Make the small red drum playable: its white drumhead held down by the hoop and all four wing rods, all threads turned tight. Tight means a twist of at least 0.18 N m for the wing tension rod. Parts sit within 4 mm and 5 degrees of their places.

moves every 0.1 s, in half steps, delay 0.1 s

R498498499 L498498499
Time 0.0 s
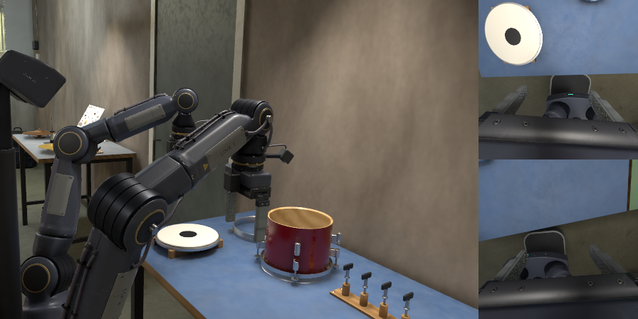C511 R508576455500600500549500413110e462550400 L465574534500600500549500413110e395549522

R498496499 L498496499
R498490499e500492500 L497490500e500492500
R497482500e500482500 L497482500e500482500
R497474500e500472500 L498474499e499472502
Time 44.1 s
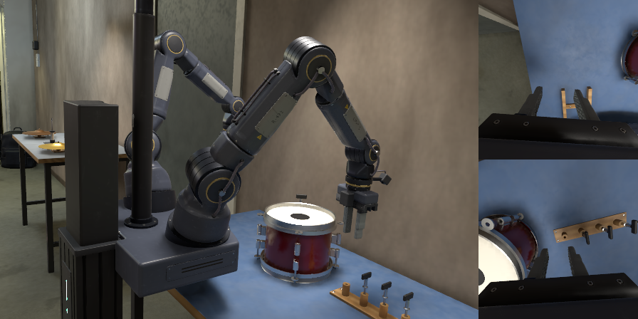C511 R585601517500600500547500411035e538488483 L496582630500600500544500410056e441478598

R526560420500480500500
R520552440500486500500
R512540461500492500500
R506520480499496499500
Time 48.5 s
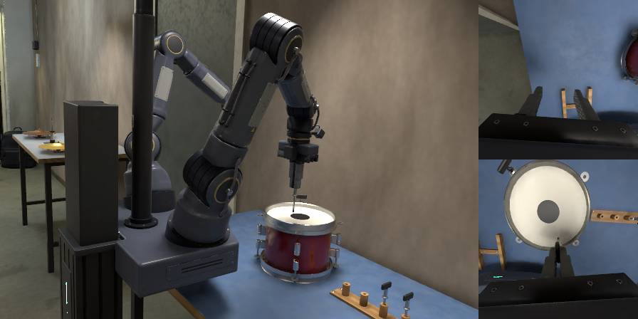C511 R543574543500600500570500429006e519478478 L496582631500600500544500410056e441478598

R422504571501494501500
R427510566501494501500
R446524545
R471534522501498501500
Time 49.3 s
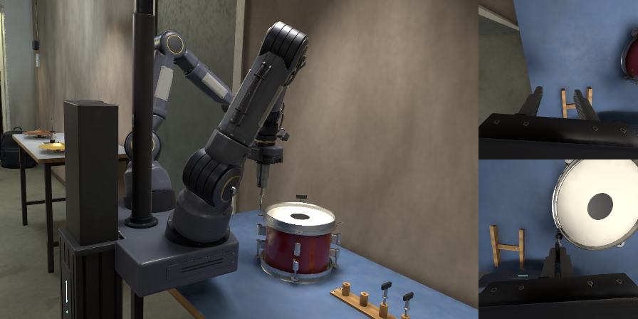C511 R523581562500600500574500433006e525480495 L496582631500600500544500410056e441478598

R500498497
hold
R502502496500500497500
R500506497
R499510499500500500500
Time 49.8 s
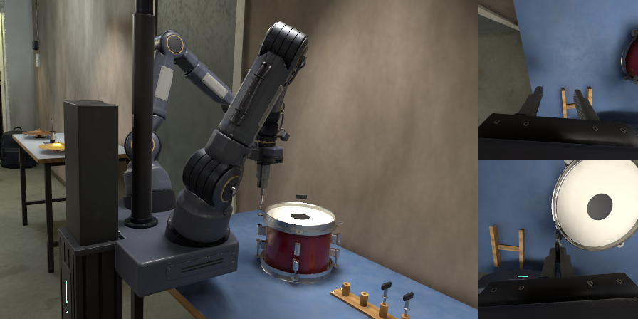C511 R523581561501600500574500433006e525480495 L496582631500600500544500410056e441478598

R500510497
R500510497
R499510499
R499510499
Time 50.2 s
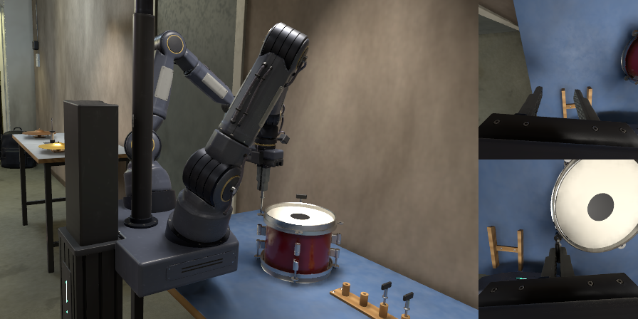C511 R523583561500600500574500433006e526481496 L496582631500600500544500410056e441478598

R497506497
hold
R499498499
hold
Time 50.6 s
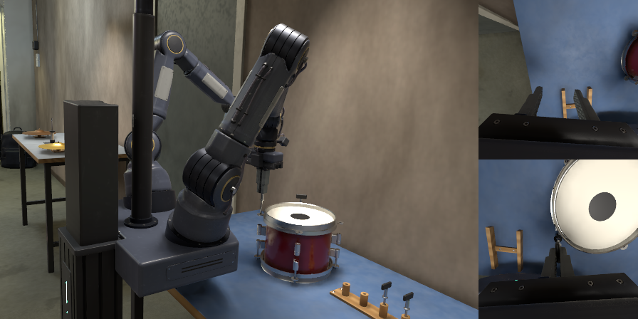C511 R523585561500600500574500433006e526481497 L496582631500600500544500410056e441478598

R499500499
R499512499
R499526499
R499532499
R499534499
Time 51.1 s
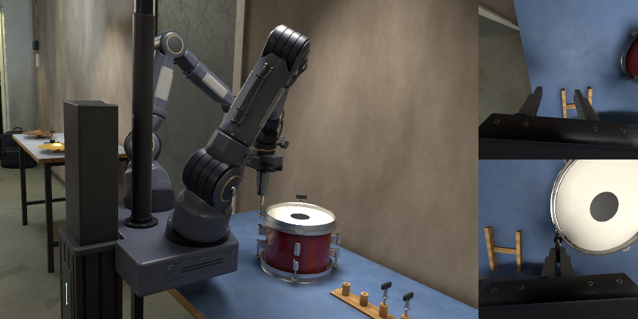C511 R523588561500600500574500433006e527482499 L496582631500600500544500410056e441478598

R499530499
R499522499
R500514497
R500510497500508500500
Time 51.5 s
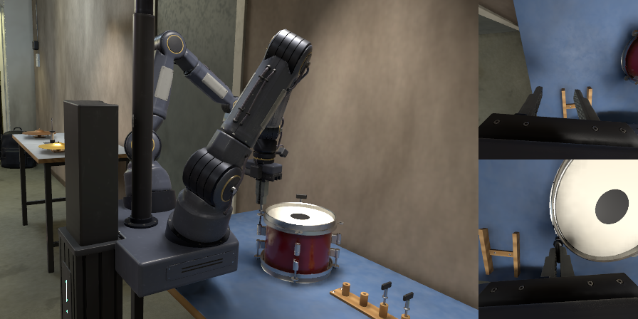C511 R523594562500600500574500433006e529484503 L496582631500600500544500410056e441478598

R500506497499544499500
R500506497499584499500
R500506497500606500500
R502506496500608500500
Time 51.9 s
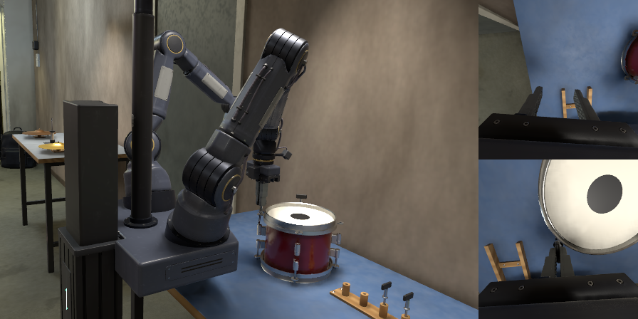C511 R523595562501600500542500409006e525482505 L496582631500600500544500410056e442478598

R502506496499610501500
R502506496499602501528
R500506494500566500500
hold
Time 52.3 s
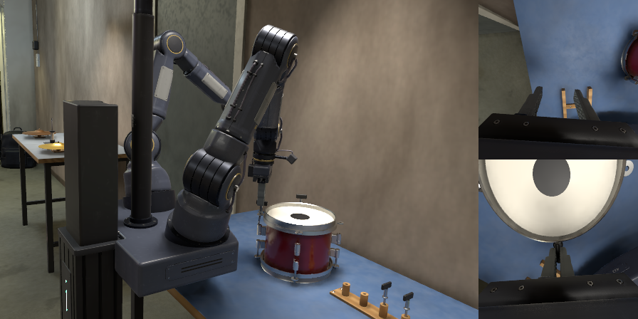C511 R523595562500600500475500403006e521480507 L496582631500600500544500410056e442478598

hold
hold
hold
hold
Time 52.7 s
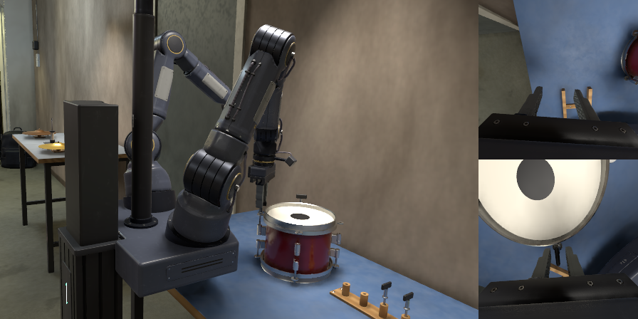C511 R523596561500600500465500406034e520480507 L496582631500600500544500410056e442478598

hold
hold
hold
R504470493500496500500
R513446485500490500500
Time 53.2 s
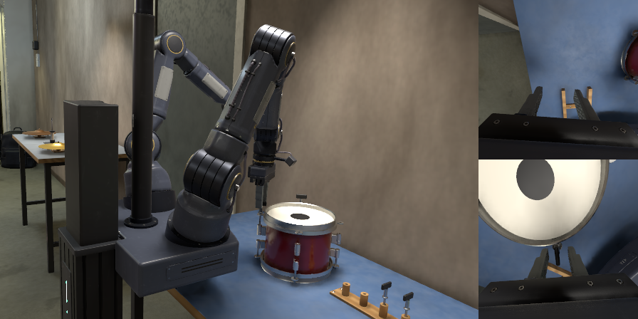C511 R523595561500600500465500406034e520480507 L496582631500600500544500410056e441478598

R538450461500482500500
R561474440500474500500
R573494429500472500500
R574508424500472500500
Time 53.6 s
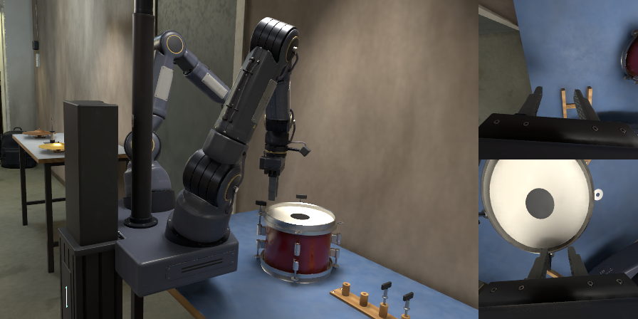C511 R535587550500600500482500402034e520478492 L496582631500600500544500410056e442478598

R576514423499472499500
R573514426499474499500
R574514424500474500500
R576514426500472500500
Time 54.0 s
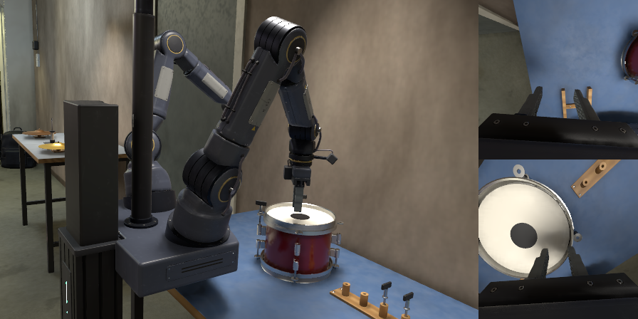C511 R552590534500600500502500400034e523479483 L496582631500600500544500410056e441478598

R573516429499472499500
R571520427499474499500
R570526428499474499500
R570534428500472500500e539522486
